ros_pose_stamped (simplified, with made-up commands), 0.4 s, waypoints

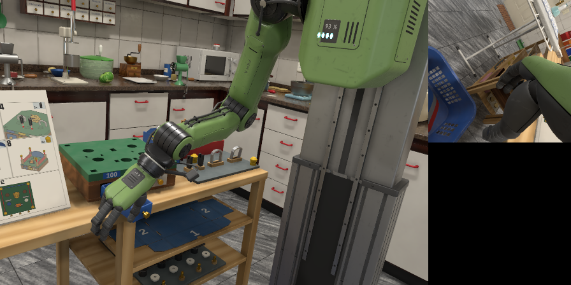R 358 -311 822, 4 -36 -93, 99 15 -2, 69, tips 15 5 124, 24 89 125, 7 89 125, -10 40 66. Base. Camera 744 247 1225, -74 -61 -28, -65 75 12
pose: {position: {x: 0.3583, y: -0.3114, z: 0.8218}, orientation: {x: 0.640, y: 0.747, z: -0.125, w: 0.132}}
gripper: {position: 0.0687}
thumb: {thumb_x: 0.0150, thumb_y: 0.0050, thumb_z: 0.1242}
index: {index_x: 0.0240, index_y: 0.0886, index_z: 0.1254}
middle: {middle_x: 0.0068, middle_y: 0.0890, middle_z: 0.1252}
ring: {ring_x: -0.0098, ring_y: 0.0400, ring_z: 0.0657}
base: {forward: 0.0000, left: 0.0000, turn_left: 0.000}

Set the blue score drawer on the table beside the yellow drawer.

pose: {position: {x: 0.3438, y: -0.3602, z: 0.8288}, orientation: {x: 0.648, y: 0.737, z: -0.118, w: 0.151}}
gripper: {position: 0.0685}
thumb: {thumb_x: 0.0154, thumb_y: 0.0054, thumb_z: 0.1242}
index: {index_x: 0.0240, index_y: 0.0884, index_z: 0.1254}
middle: {middle_x: 0.0063, middle_y: 0.0895, middle_z: 0.1252}
ring: {ring_x: -0.0098, ring_y: 0.0400, ring_z: 0.0658}
